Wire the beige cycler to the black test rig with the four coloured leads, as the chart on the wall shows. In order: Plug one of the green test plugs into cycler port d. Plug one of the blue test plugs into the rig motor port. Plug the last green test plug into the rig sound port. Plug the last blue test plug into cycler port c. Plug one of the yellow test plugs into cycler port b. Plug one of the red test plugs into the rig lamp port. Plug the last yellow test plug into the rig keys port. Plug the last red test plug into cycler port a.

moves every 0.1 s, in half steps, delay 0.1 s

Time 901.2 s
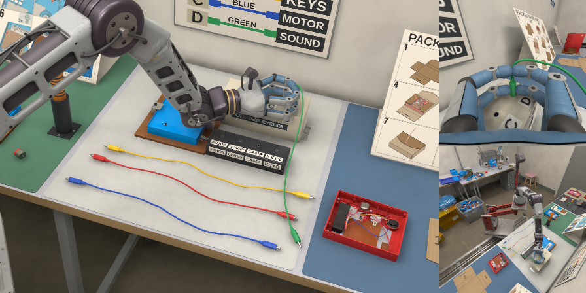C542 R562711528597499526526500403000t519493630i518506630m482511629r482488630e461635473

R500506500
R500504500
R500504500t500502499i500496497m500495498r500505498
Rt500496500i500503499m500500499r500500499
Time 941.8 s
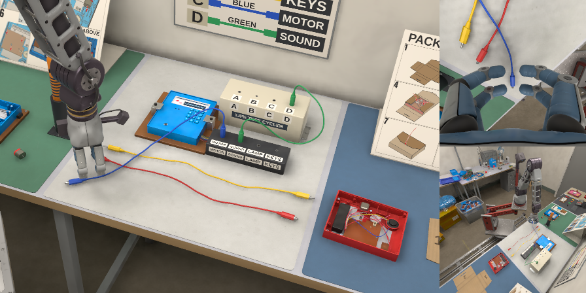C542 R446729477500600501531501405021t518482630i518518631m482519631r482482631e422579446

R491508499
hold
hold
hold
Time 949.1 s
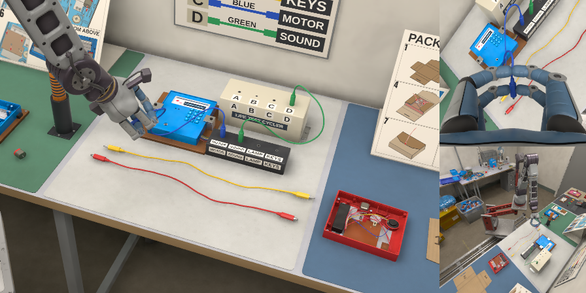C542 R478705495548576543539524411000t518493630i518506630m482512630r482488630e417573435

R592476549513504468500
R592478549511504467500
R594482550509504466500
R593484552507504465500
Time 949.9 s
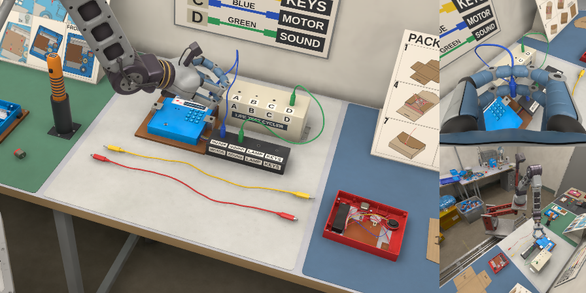C542 R519696516579540546544515411000t518493630i518506630m482512630r482488630e434588451

R593498552504510463500
R593504552504512463500
R589512550504512463500
R574528540503512469500
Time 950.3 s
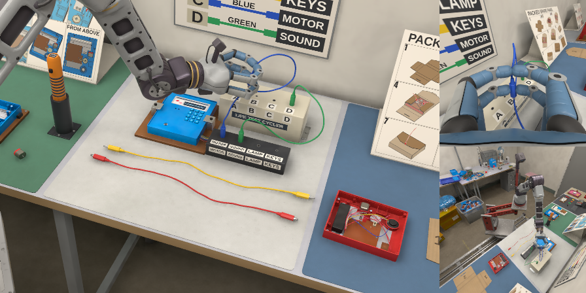C542 R539695526590516540539506408000t518493630i518506630m482512630r482488630e445603463

R559540529501510475500
R537544520499508483500
R522540511499504490500
R510530506499502495500
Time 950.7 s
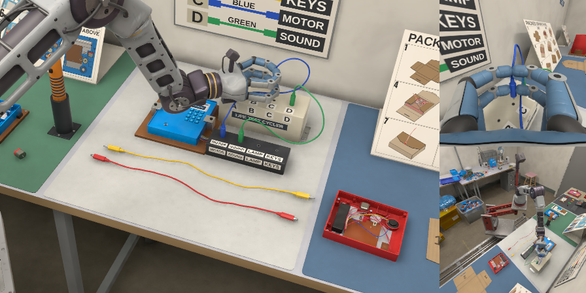C542 R550703531594501533533500406000t518493630i518506630m482512630r482488630e454623473

R510524504
R503514502
hold
R500500500
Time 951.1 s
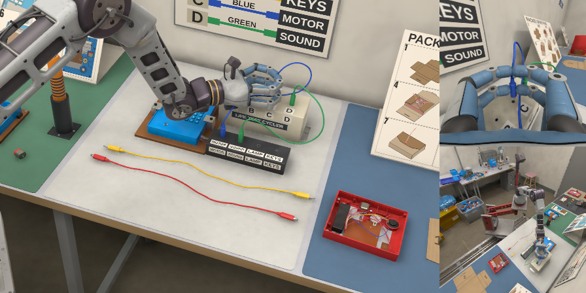C542 R551706532594500533533500406000t518493630i518506630m482512630r482488630e456627474

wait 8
Rt500505497
hold
hold
hold
hold
Ri500492496
R500502500503500499500
R500506500505500499500
R501510498509500501500r500508496
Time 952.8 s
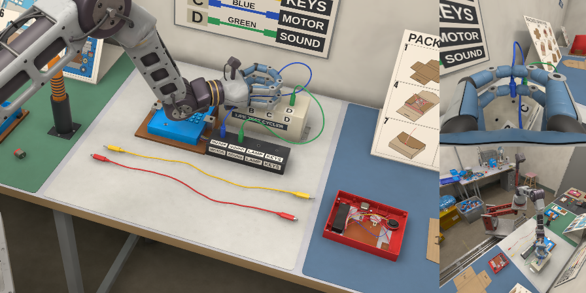C542 R551707532594499533533501406000t518492630i518505630m482512630r482488630e456628474

R501510498
R503508499
R503508502
R502508501
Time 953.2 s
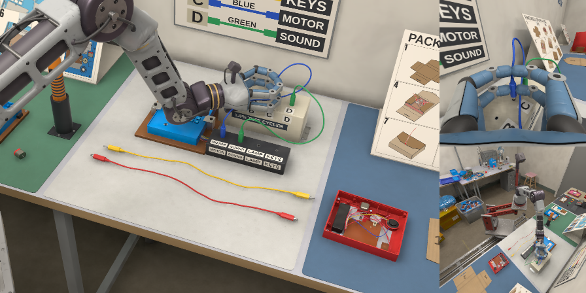C542 R551708532594499533533504406000t518492630i518505630m482512630r482489630e456629474

R500510500
R498512499
R498514499497500501500m500492496
R498516499496500500500
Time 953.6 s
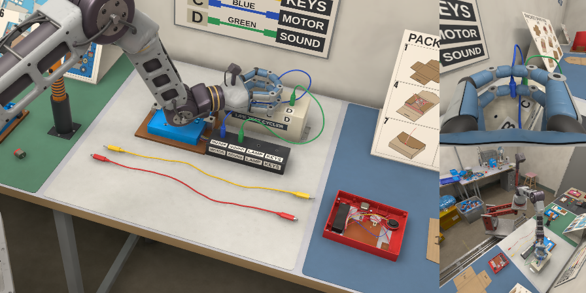C542 R551710532594499533533504406000t518492630i518505630m482512630r482489630e457630475

R498520499494500499500
R498522499493500500500
R500518500
hold
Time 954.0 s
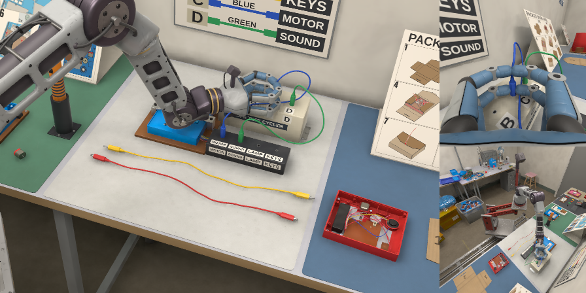C542 R551712532594500533533501406000t518492630i518505630m482511630r482488630e457632475

hold
R498512499
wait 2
R500508500
R500504500
R500502500t500502498i500496497m500495498r500505498
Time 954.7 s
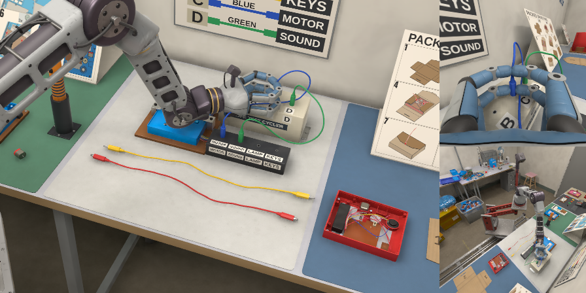C542 R551712532594500533533501406000t518492630i518505630m482511630r482489630e457631475

Rt500497499i500504499m500500499r500500499
Rt500493500i500509501m500503501r500497501
Rt500493501i500510501m500503501r500497501
R500502500t500495501m500503501r500497501
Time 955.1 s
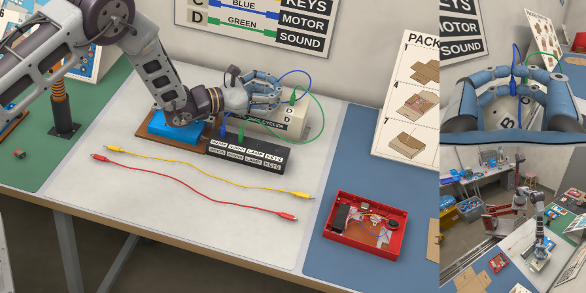C542 R551712532594500533533500406004t518489630i518509630m482513630r482487630e457631475

Rt500498500i500503500
Rm500501500r500499500
R498500499
R489498495
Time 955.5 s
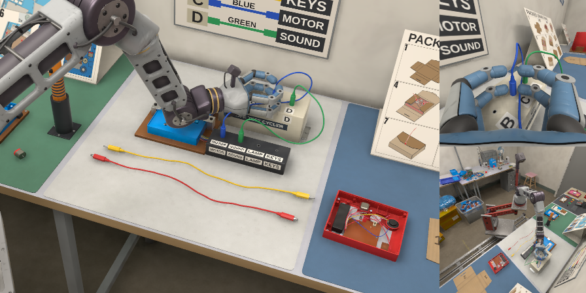C542 R551712532594501533533500406015t518484630i518515631m482515631r482485631e457631475

R476494490500500500500t500499500i500502500m500502500r500499500
R456480485501496510500t500497500i500503500m500503500r500497500
R443462479502492520500
R447440479509490527500
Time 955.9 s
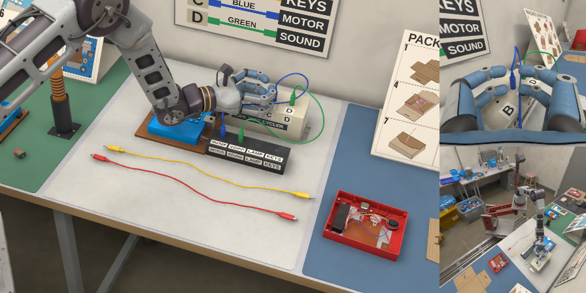C542 R543708529593507536535503407020t518482630i518518631m482518631r482483631e453621473

R458432484516490531500
R472420488520490533500
R476416490521492531500
R463424484518494532500
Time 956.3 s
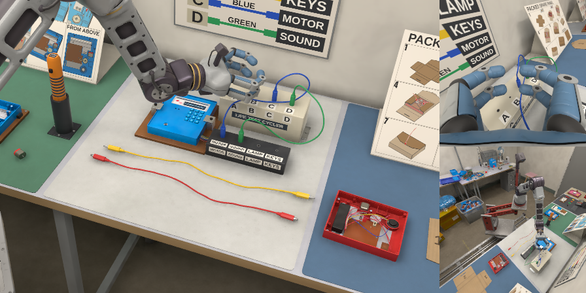C542 R536692526587521544539524411021t518481630i518518631m482518631r482482631e444600461

R444444480514494534500
R431468474510494537500
R425488473507494539500
R423500472504496540500
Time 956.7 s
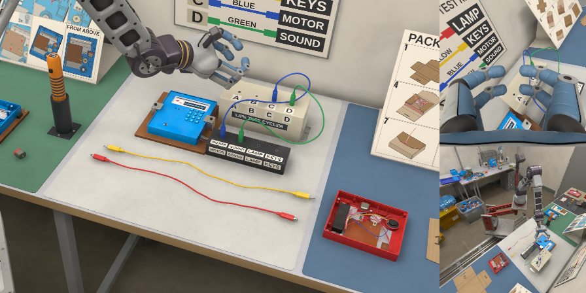C542 R522685522578539550534541415021t518481630i518518631m482518631r482482631e433586449

R422508474502496539500
R422516474501498540500
R423518472499500539500
R427524474495502539500
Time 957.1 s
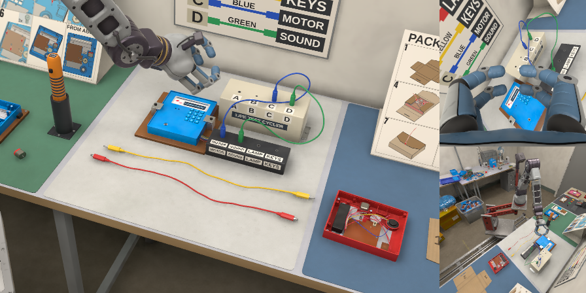C542 R505688516563558551522550416021t518481630i518518631m482518631r482482631e424578441

R427530477493502538500
R429534478492504540500
R432538477490506539500
R438544479487506537500
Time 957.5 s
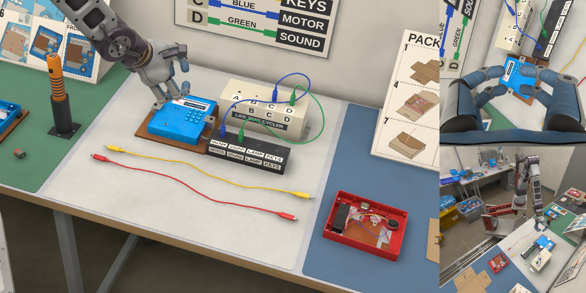C542 R492695512549574547508550414021t518481630i518518631m482518631r482482631e420575438

R442550483485506536500
R446552485482508533500
R448556485479508534500
R454556483477510530500
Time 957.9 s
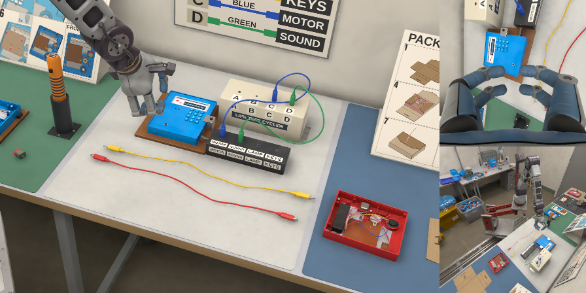C542 R479706507530588536492540409021t518481630i518518631m482518631r482482631e420576440

R456558487475510529500
R458560488473510528500
R460560489473510525500
R460558489472510523500
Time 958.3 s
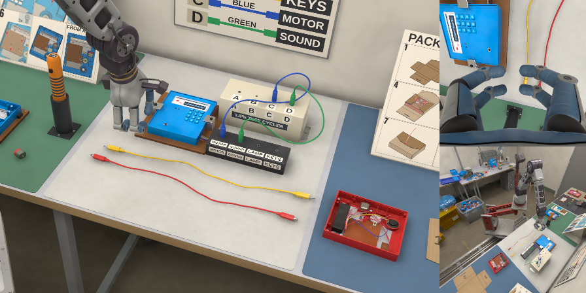C542 R469718504513598517479519404021t518481630i518518631m482518631r482482631e424581447

R461556490473510521500
R469546493479506515500
R478534494485502509500
R487518494492502505500
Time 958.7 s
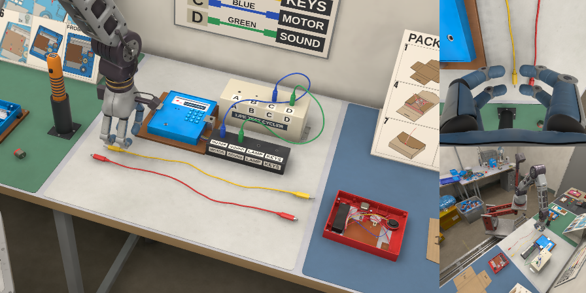C542 R462729502501600500472500404021t518481630i518518631m482518631r482482631e429588457

R494510499496500502500
hold
R500502500
hold
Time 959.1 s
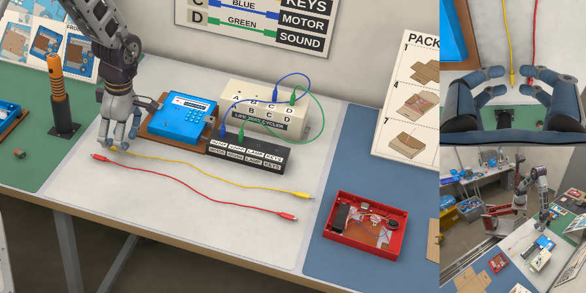C542 R461731501499600497472497404021t518481630i518518631m482518631r482482631e429590460

hold
R500522500
R499542502
R499546502
R500532500
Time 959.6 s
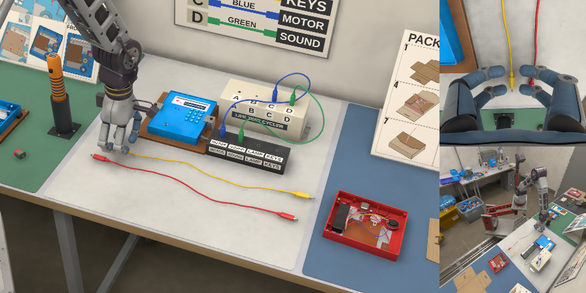C542 R461735501499600497472497404021t518481630i518518631m482518631r482482631e431593462

R500522500
R500514500
hold
Rt500505500i500497500m500497500r500504500
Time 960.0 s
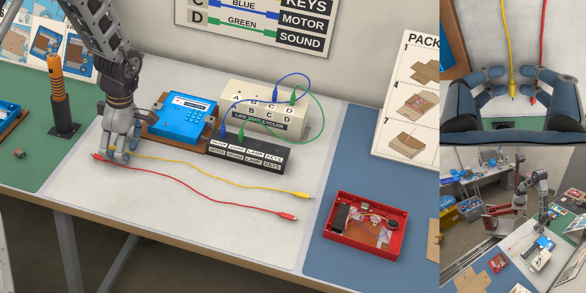C542 R461740501499600497472496404021t518481630i518518631m482518630r482482631e433596465

Rt500506500i500495500m500496500r500505500
Rr500505500
Rt500503500i500495500m500496501r500505500
R498506499501500498500t500502500i500495500r500505500
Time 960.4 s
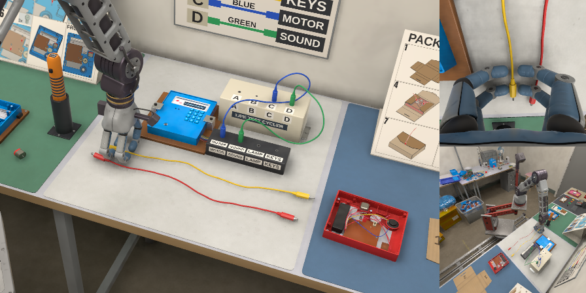C542 R461740501499600496472496404012t518487630i518514631m482516630r482486631e433596465

Rt500502500i500495500m500497501r500505500
Rt500503500i500495500m500502501r500499500
Rt500503500i500495500r500499500
Rt500504501i500495500
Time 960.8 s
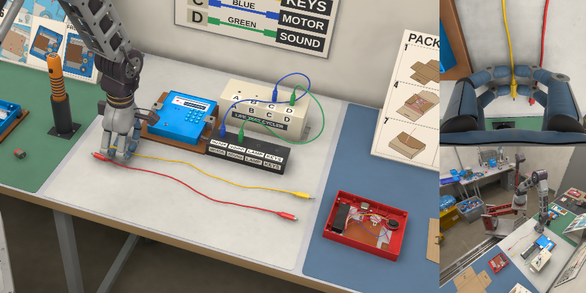C542 R461740501499600496472496404004t518489630i518509631m482513630r482489631e433596465

Rt500504500i500495500
Rt500504500i500494500
Rt500504500i500494499
Rt500501499i500496498m500498500r500503499
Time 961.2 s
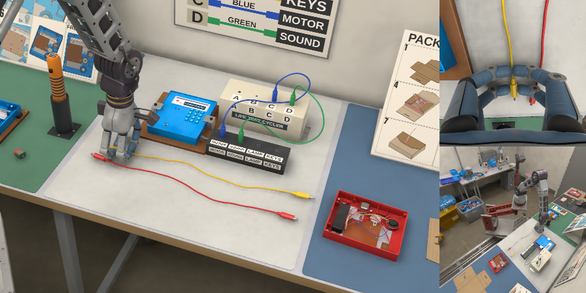C542 R461740501499600497472496404000t518492631i518507632m482515630r482488631e433596465

Rt500504497i500493495m500495498r500506497
R498508499t500506495i500490493m500492496r500509495
Rt500506496
hold
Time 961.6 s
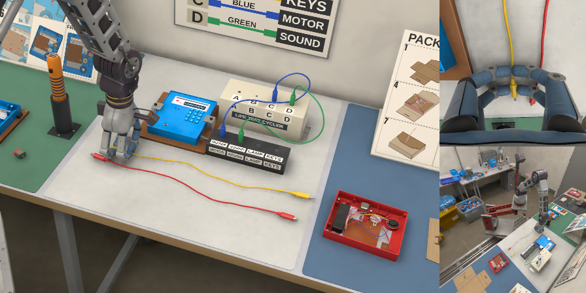C542 R461740501499600497472497404000t518492630i518505631m482513629r482489630e433596465

hold
hold
R503496499503500499500
R506484501507498497500
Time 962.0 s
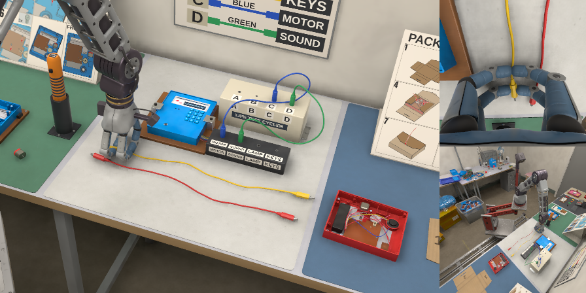C542 R461740501499600497472497404000t518492630i518505630m482513629r482489630e433596465

R514468504514496492500
R517458506519494488500t500504498i500493497m500496499r500505498
R524446507524492484500t500502499i500495498m500498500r500503499
R525440508526490481500
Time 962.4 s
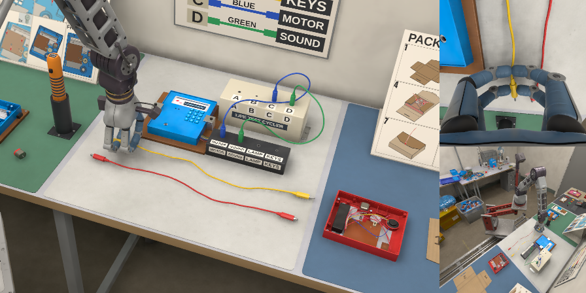C542 R464733503505600507476508403000t518492630i518505631m482513629r482489630e431591460

R529436511526488476500
R532440513526488473500
R534442514524490472500
R537444516522490471500
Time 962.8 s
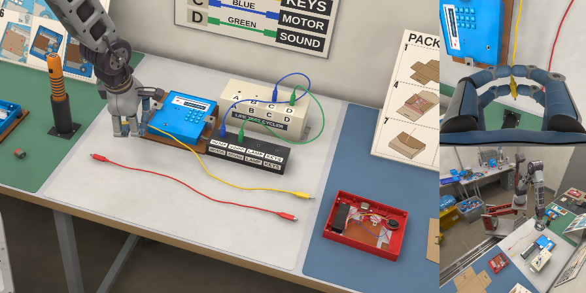C542 R471720505521594527487530405000t518492631i518505631m482513630r482489630e425582450

R542448519520490470500
R549452520517490468500
R553458521514492466500
R556462523512492465500
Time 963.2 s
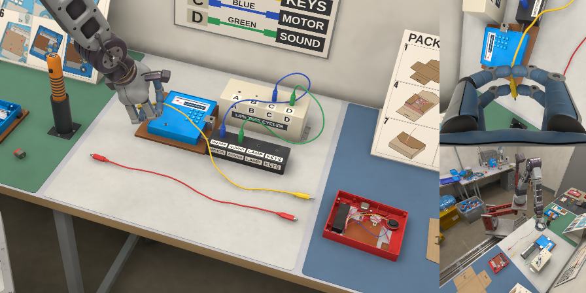C542 R480709510538583541502543410000t518492631i518505631m482513630r482489630e422578444

R559468527510494464500t500503498m500497498r500504498
R562470529507494462500t500504498i500494496m500496498r500505497
R562474529505496461500i500493496m500495498r500506497
R564476530505498461500t500505497i500492495m500494497r500507496
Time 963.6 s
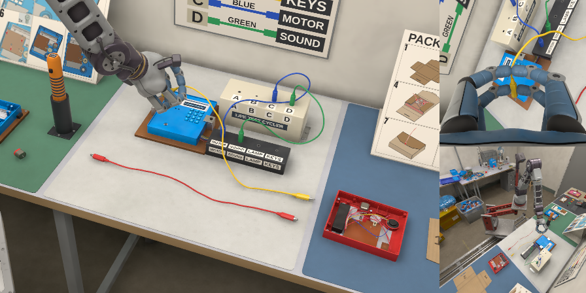C542 R493702516555568548518546413000t518492631i518505631m482513630r482489630e424580445

R564482530502498462500i500491495m500493497
R564484530498500461500t500506497i500491494r500508496
R564486530498502461500
R563488531497502463500
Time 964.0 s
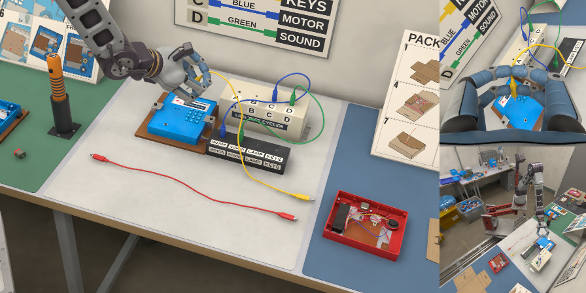C542 R509697523573548548532538413000t518493631i518505631m482513630r482490630e430587453

R562488529495504462500i500490494
R561490530493506461500
R559494529492506463500
R559498529494508464500
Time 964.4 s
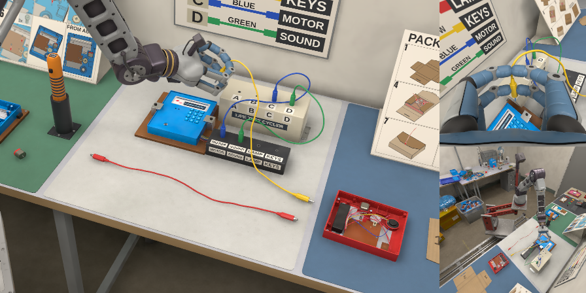C542 R521694528584531545537526411000t518493631i518505631m482513630r482490630e435593460

R558504528494510464500
R558512528491512464500
R551524524489512468500
R542538519488512469500
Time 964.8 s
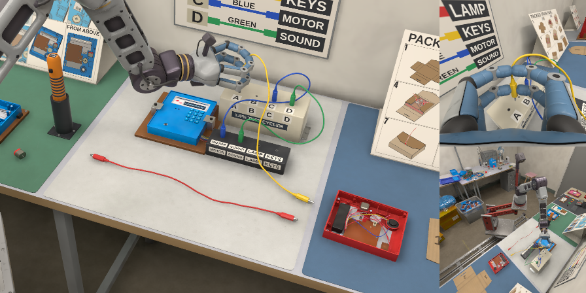C542 R534695533592511537536512407000t518493631i518505631m482513630r482490630e442606469

R529542513490510478500
R519538507492508486500
R512528503495506492500t500505497i500492495m500494497r500507497
R508522502t500503498i500494496m500497498r500504498
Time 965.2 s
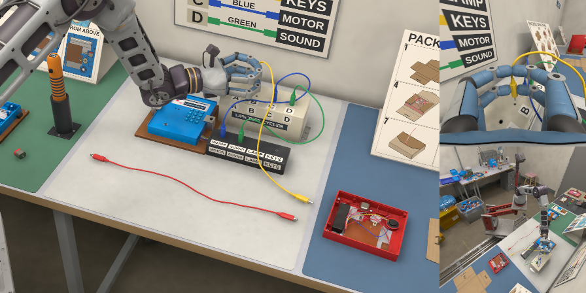C542 R540703536596500530530500404000t518493631i518505631m482513630r482490630e448623478

R503512502i500495497m500497499r500503498
hold
hold
hold
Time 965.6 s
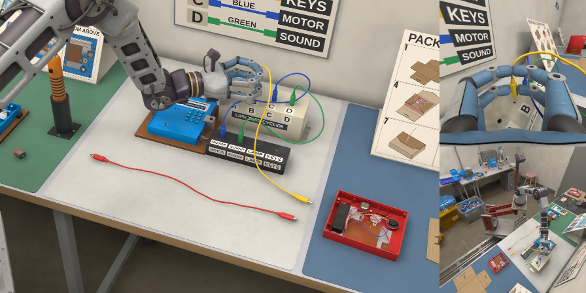C542 R540705536596500529529500404000t518493631i518506631m482513630r482489630e449624478

hold
hold
hold
R502504497511500502500
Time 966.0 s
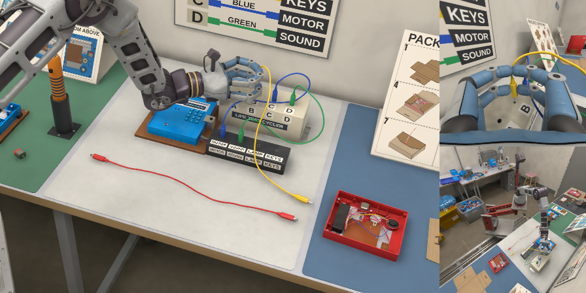C542 R540705536596500529529500404000t518493631i518506631m482513630r482489630e449624478

R503510495520500503500
R502512497517500503500
R503508499t500502499
R503506502
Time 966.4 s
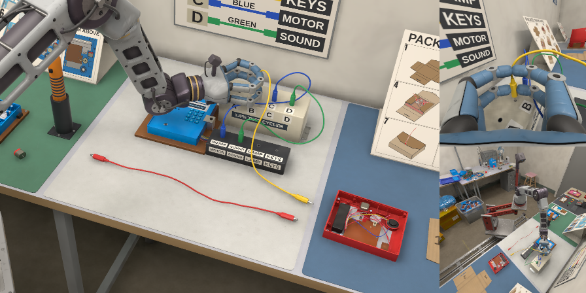C542 R540707535596499529529510405000t518493630i518506631m482513630r482489630e449626479

R503508502
R500508500
R498510499
Rr500504499
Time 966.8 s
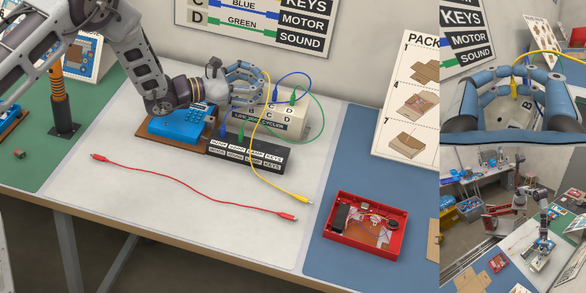C542 R541708535596499529529510405000t519493631i518506631m482513630r482489630e450628479

Rt500503498r500504498
Ri500493496m500496498r500505498
Rt500504497i500492495m500495497r500506497
R500504500i500491495m500493497r500507497
R500512500496500500500t500505497i500490494r500508496
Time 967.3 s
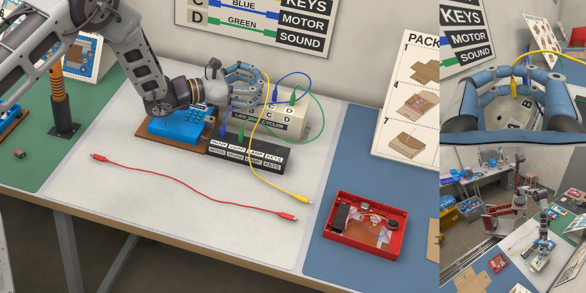C542 R541709535596499529529510405000t519493630i518506631m482513630r482490630e450628479

R499520502489500498500m500493497
R499522502488500497500
R497522501488500497500
R498520499489500498500
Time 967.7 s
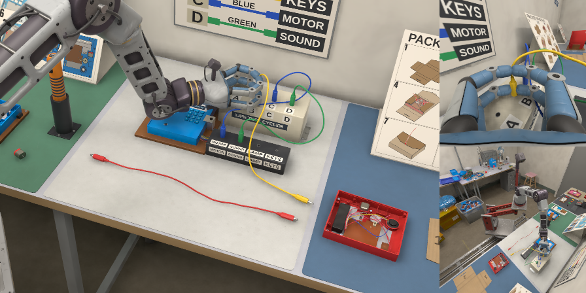C542 R540711536596499529529503404000t519493630i518505631m482513630r482490630e450630480

hold
hold
R501514498
hold
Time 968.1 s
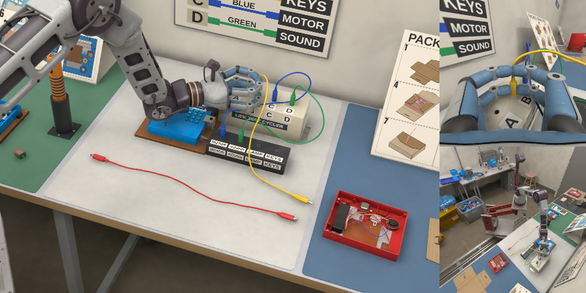C542 R540711536596499529529501404000t519493630i518505631m482513630r482490630e450630480

hold
R498516499
hold
hold
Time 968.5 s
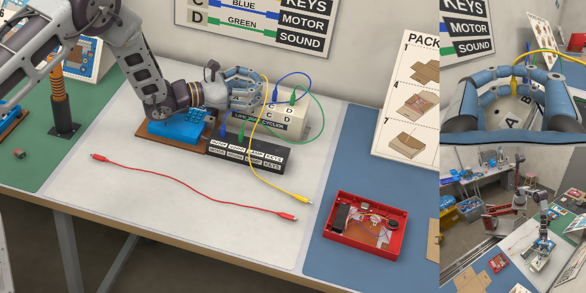C542 R540712536596499529529501404000t519493630i518505631m482513630r482490630e450630480

hold
R501508498
R501504498
R500504500t500502498i500495496m500495498r500504498
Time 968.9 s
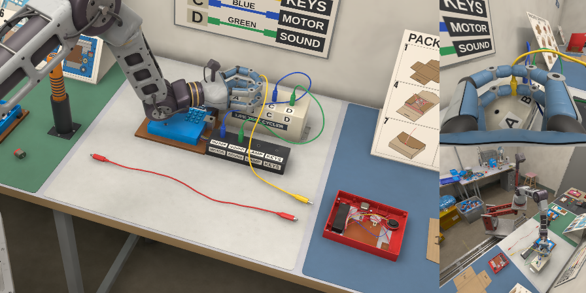C542 R540712536596499529529500404000t519493630i518505631m482513630r482491630e450630480

R500504500t500497499i500504498m500499499r500499499
Rt500493500i500509499m500502501r500495501
Rt500493501i500510500r500494501
Ri500508501m500502501r500495501
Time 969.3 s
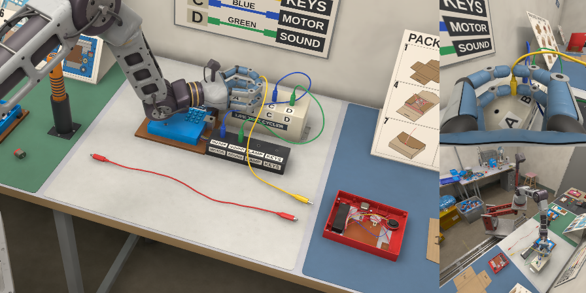C542 R540712536596500529529500404006t519488630i518510630m482514630r482488630e450630480

Ri500503501r500498501
Ri500501500
R498502499
R489500495
R476494493497500501500t500499500i500501500m500503501r500499500
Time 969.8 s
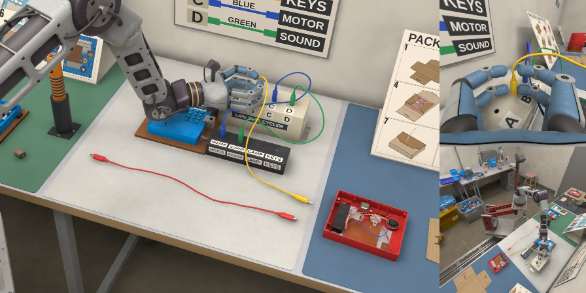C542 R540712536596500529529500404015t519485631i518515631m482515631r482485631e450630480

R461482488488496504500t500497500i500503500m500505500r500497499
R449470483478490510500i500503500m500505500
R454462483471486513500m500504500
R463458487468486511500m500503500r500499500
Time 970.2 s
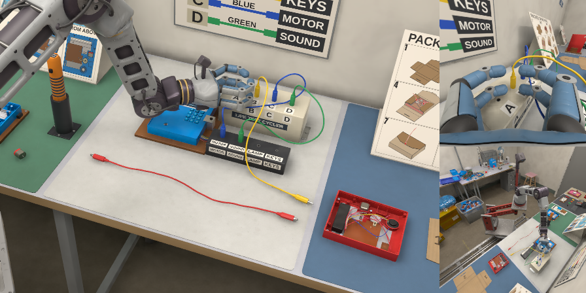C542 R533709533594505532533493406019t519482631i518517631m482519631r482483630e447622478

R473450491467484508500
R479444492468482506500m500499500
R486438492467482504500m500498500
R492436490467482504500m500497500
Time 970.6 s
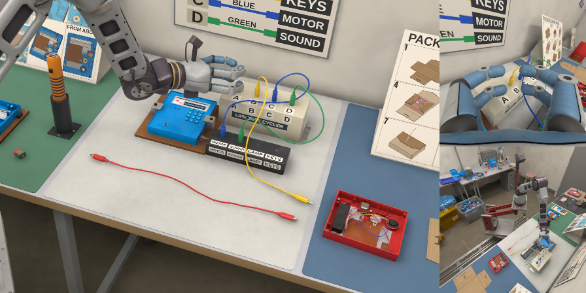C542 R526699531590519540544474414021t519481631i518518631m482521631r482482630e441605469

R500440481466482502500
R506450466466482502500
R512464453466484502500
R516478447466486502500
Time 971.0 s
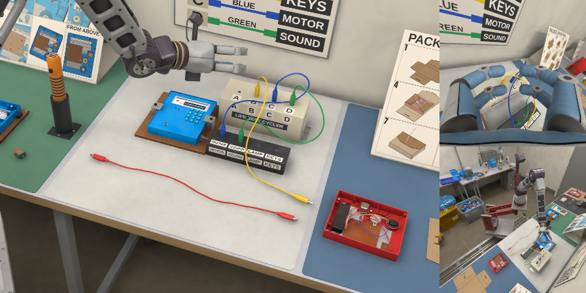C542 R526688527584531545555455429021t519481631i518518631m482518631r482482630e436592457

R520492444465486504500
R520498444466486505500
R520502444466486505500
R520506444466484505500
